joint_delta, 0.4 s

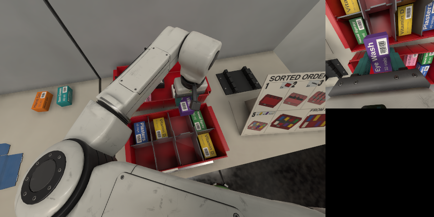R joints -61 73 98 119 -71 -92 -46, 682 -7 975, 0 0 -100, 23 97 0, 50. Torso joints 514. Base. Head -24 65. Camera 498 170 1413, 39 -17 -90, -41 -91 0

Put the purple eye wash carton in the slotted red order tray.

R362505566667531496458492
